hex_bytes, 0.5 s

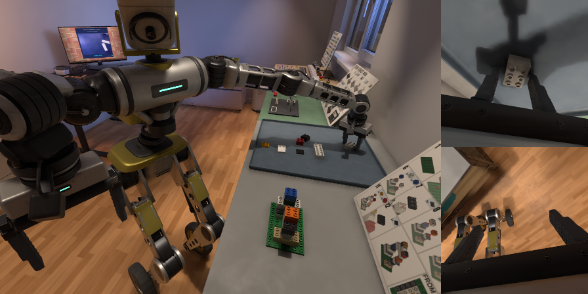R -211 295 226, 0 100 0, -70 0 -71, 110. L 591 494 860, 23 96 18, -61 0 80, 48. Base. Camera 520, 0 51 86, 100 -1 0

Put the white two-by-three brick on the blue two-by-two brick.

800800800800800800000801805803800800800E03800800800
